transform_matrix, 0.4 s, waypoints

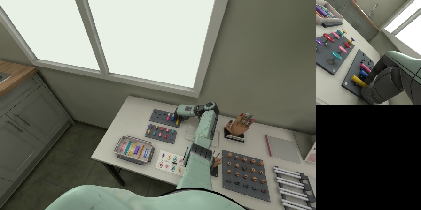R 630 333 31, 6 29 -96, -34 91 25, 0, tips 20 43 148, 21 69 150, 8 52 86, -13 48 76. Base. Head 41 49. Camera 89 52 847, 50 44 -75, 66 -75 0
matrix: -0.939 -0.337 0.064 0.630 -0.306 0.907 0.288 0.333 -0.155 0.251 -0.955 0.031; gripper: 0.000; thumb: 0.020 0.043 0.148; index: 0.021 0.069 0.150; middle: 0.008 0.052 0.086; ring: -0.013 0.048 0.076
base: 0.000 0.000 0.000
head: 0.719 0.848

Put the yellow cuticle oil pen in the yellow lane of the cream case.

matrix: -0.939 -0.337 0.064 0.630 -0.306 0.907 0.288 0.333 -0.155 0.251 -0.956 0.033; thumb: 0.020 0.050 0.147; index: 0.023 0.060 0.148; middle: 0.008 0.052 0.079; ring: -0.013 0.049 0.071
head: 0.717 0.849
